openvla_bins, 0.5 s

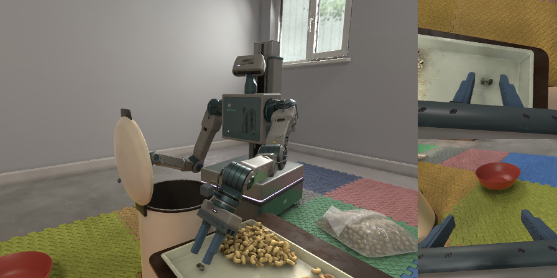R -406 221 1271, -39 53 -75, -91 -10 41, 110. L -18 283 618, -45 87 -19, -61 -15 78, 40. Camera 725, 0 -98 -18

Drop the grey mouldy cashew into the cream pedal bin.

128 128 128 128 128 128 255 127 141 129 127 128 128 76
